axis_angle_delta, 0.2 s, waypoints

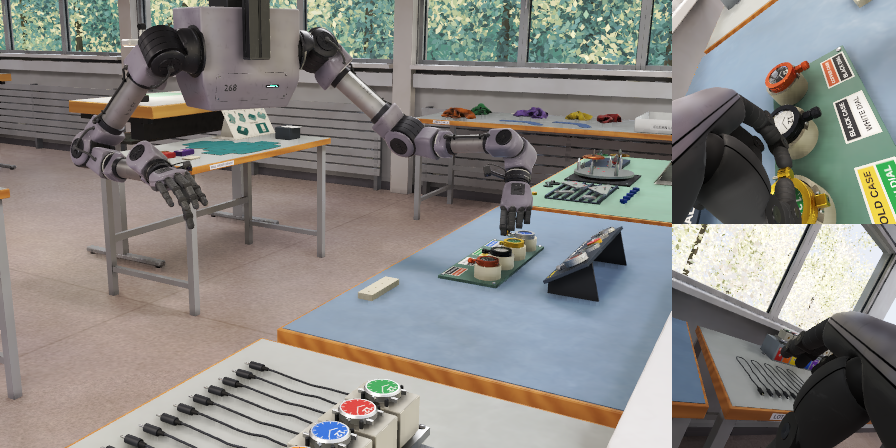R 363 -300 189, 61 13 -78, 79 -16 59, 96, tips 15 -12 123, 26 105 124, 5 106 125, -16 106 122, -40 102 103. L 549 471 68, 0 0 -100, -65 76 0, 1, tips 15 -33 108, 22 -55 110, 5 -44 65, -12 -42 59, -28 -40 53. Base. Camera 1823 -942 563, -80 55 -24, 57 82 1

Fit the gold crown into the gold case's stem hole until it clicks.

right position: 0.0 0.0 0.0; rotation: -0.82 0.02 -0.57 0.1; thumb: 0.0 0.0 0.0
left position: 0.0 1.7 0.0; rotation: 0.00 0.00 1.00 2.5; gripper: 0.0; thumb: 0.1 -0.4 -0.1; index: 0.0 0.4 -0.2; middle: 0.0 0.0 -0.1; ring: 0.0 0.0 0.0; little: 0.0 0.0 -0.1
base: 0.0 -0.1 0.0
